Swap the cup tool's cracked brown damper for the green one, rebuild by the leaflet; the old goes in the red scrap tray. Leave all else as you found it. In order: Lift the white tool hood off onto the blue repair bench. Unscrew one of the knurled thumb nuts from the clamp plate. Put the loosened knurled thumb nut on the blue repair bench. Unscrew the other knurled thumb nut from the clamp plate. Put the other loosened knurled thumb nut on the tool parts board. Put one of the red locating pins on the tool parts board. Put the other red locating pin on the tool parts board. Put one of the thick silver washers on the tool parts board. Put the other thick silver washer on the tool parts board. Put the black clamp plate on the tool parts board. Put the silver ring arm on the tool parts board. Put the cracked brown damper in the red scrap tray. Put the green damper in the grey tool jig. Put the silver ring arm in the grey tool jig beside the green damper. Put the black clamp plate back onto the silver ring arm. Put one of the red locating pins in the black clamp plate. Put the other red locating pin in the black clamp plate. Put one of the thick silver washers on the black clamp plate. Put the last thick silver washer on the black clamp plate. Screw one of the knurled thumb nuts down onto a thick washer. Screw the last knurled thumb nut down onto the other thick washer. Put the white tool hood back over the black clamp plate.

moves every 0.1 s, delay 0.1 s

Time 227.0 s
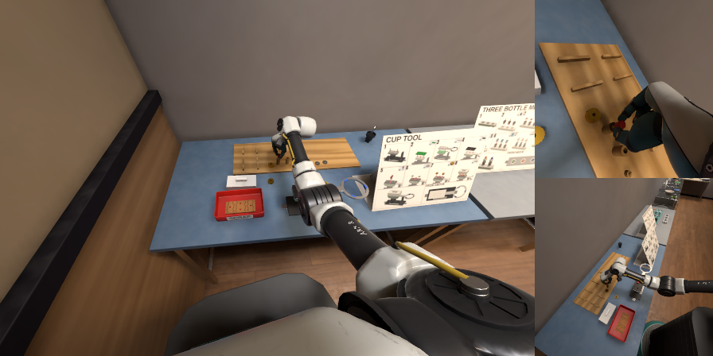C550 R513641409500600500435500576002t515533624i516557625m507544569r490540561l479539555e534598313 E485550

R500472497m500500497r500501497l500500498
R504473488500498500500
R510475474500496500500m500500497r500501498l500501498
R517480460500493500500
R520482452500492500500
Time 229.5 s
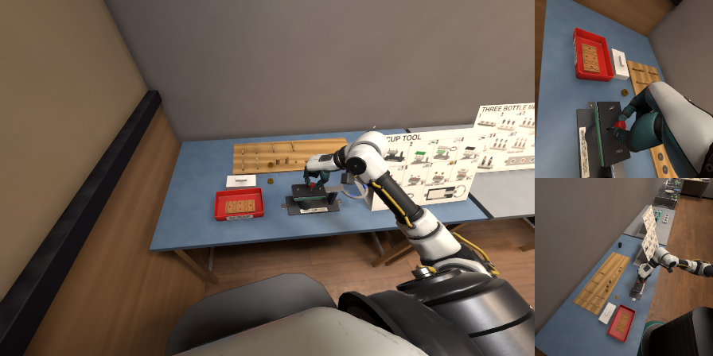C550 R539622349498600500413498550003t515533624i516557625m507545563r490543556l478542551e599602275 E485550

R499502500
R499504500
R498504500
R498505500
R498505500
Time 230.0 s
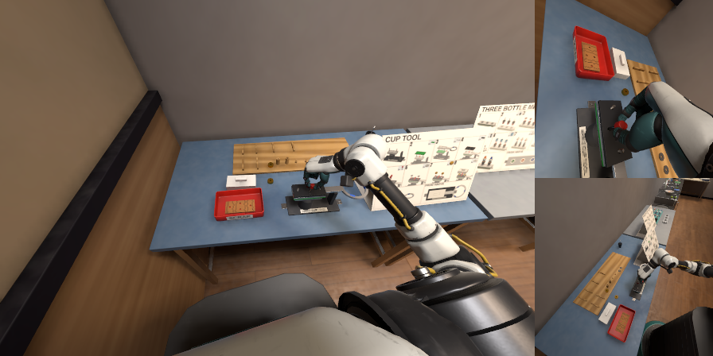C550 R539624350498600501413498550003t515533624i516557625m507545563r490543556l478542551e599604274 E485550

R499505500
R499505500
R499505500
R498505499
R498504499
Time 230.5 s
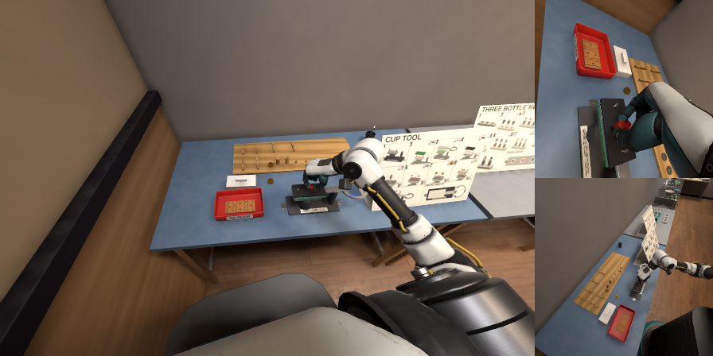C550 R539628350498600501413498550003t515533624i516557625m507545563r490543556l478542551e597606273 E485550

R499504500
R499505500
R499505500
R498505500
R499505500
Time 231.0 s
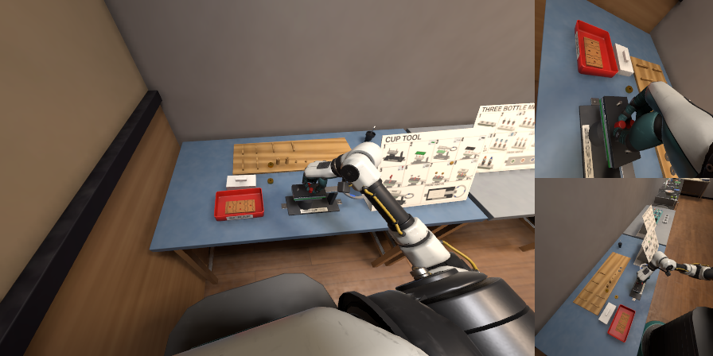C550 R539630350498600501413498550003t515533624i516557625m507545563r490543556l478542551e596608271 E485550

R499504499
R499502499
R499499500
R499499500
hold
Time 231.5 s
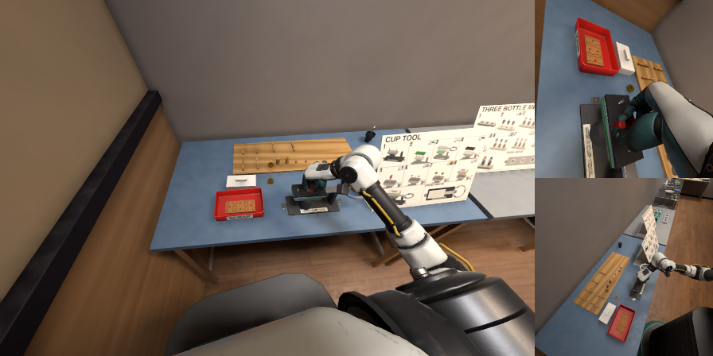C550 R540632350498600501413498550003t515533624i516557625m507545563r490543556l478542551e595608271 E485550

hold
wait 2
Ri501493498
R498499499t500503499i500497499
Rt500499500i500501500
R498497500t500497500i500502500
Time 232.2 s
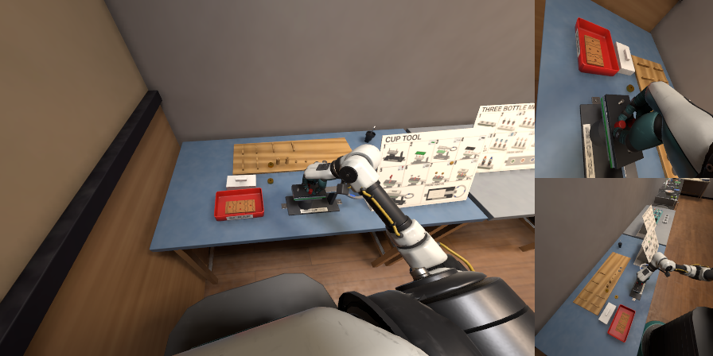C550 R539632350498600501413498550004t515533624i516558626m507545563r490543556l478542551e595608271 E485550

R499489500t500496500i499504500
R500481502t500494500i499508500m500500502r500499502l500499501
R504479511500504500500t500497500m500499507r500498506l500498505
R509484521499509499500i500504500m500500505r500499504l500499504
R513492529499513499500m500500503r500497504l500500504
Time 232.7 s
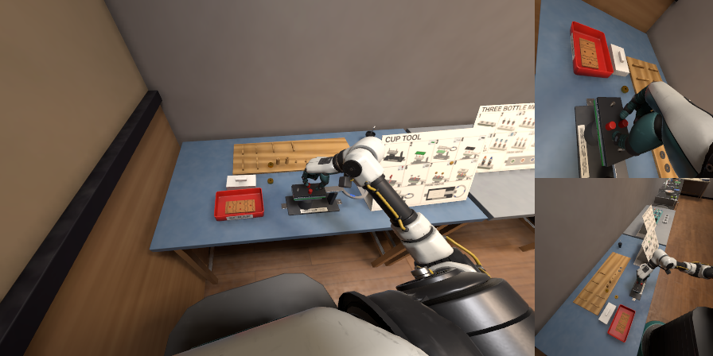C550 R541625354499600501416498554013t514527624i515567626m507544568r490542560l478540554e596605276 E485550

R514500531499514499500m500498504r500498504l501499504
R512503526500512499500m500498504
R508502519500509499500m499499503r500500502l501499503
R504500510m499501502r500500502
hold
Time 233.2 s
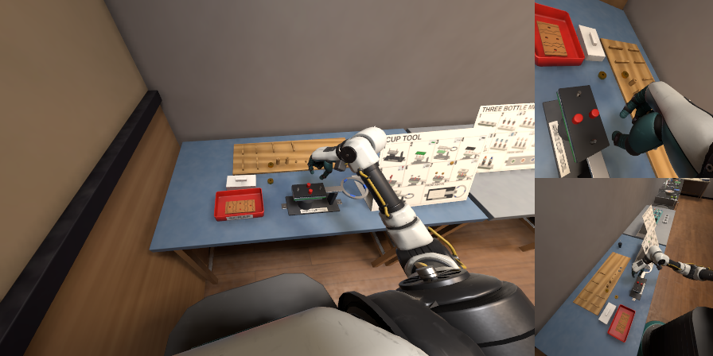C550 R547626365500600500427500568012t515527624i515567626m506542572r490540565l479539559e590608281 E485550

Rm500501502r500501501
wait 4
R499499500
hold
hold
hold
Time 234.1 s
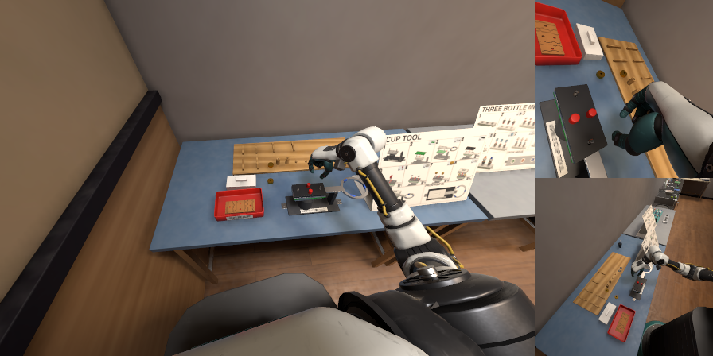C550 R547626365500600500427500568013t515527624i515567626m506543574r490540566l479539560e590608281 E485550

Rt500499500i499501500
Rt500491502i499511502
Rt500477502i499525501
Rt500467499i500532498
Rt501471497i501526496
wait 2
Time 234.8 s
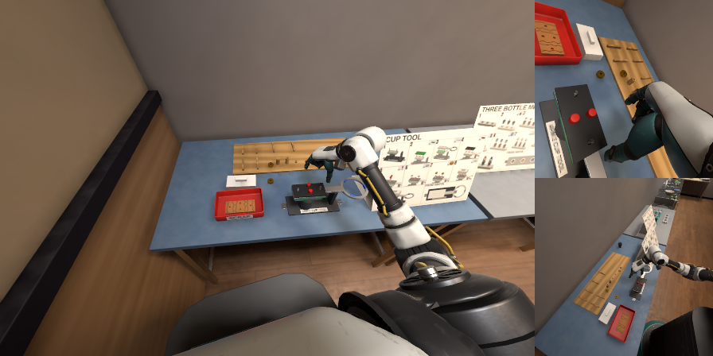C550 R547626365500600500427500568067t515491624i515603624m506543574r490540566l479539560e590608281 E485550

hold
hold
R503504508500504500500t500511501i500484501
R508510517500508500500i500483500
R511514524500511500500t500512500i500486495
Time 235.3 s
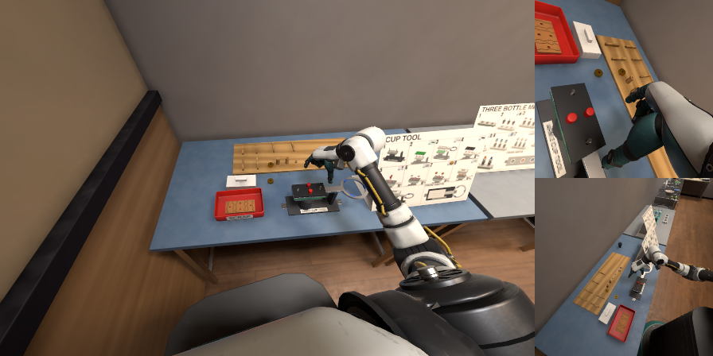C550 R549628369500600500431500572055t515497624i515591625m506543574r490540566l479539560e588609282 E485550

R512514526500512499500t500510495i501487483
R512515526500512499500t500512488i501489484
R512515526501512500500t500512484i501491490
R512515526501512500500t501511488i500497498
R513515526501512499500t501511493i500495500
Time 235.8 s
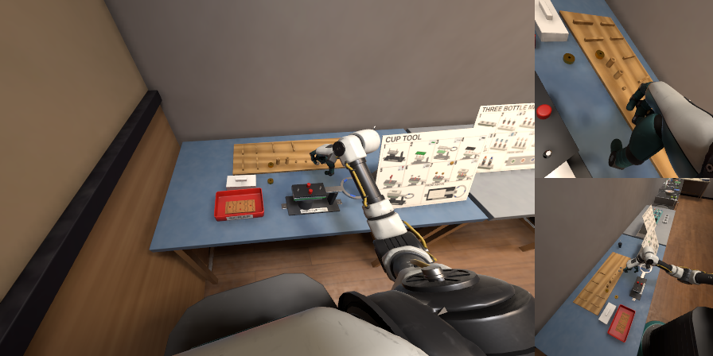C550 R555637382499600499447500585028t516516609i516575608m506543574r490540566l479539560e579612287 E485550

R513514526501512499500t499500500i500498499
R513515526501512499500t500502499i501494499m500500497r500500497l500500498
R513514526500512500500t500503499i500498500m500501500r500500501l500501500
R513514526500512500500m500500501r500500501l500500501
R513514526501512499500t500501499i500499500m500500501r500500501l500500501
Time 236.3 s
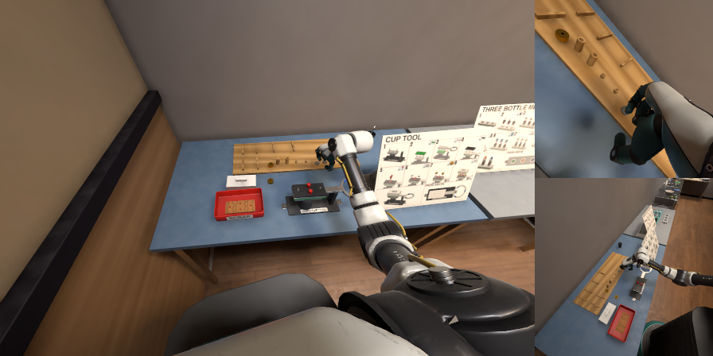C550 R562645396499600499465501594020t516522606i517570607m506544574r490540566l479539559e570610296 E485550

R513515526501513499500i500501500
R513515526501513499500t501501500
R513514526501512499500
R512512524501511499500
R509510519501509500500
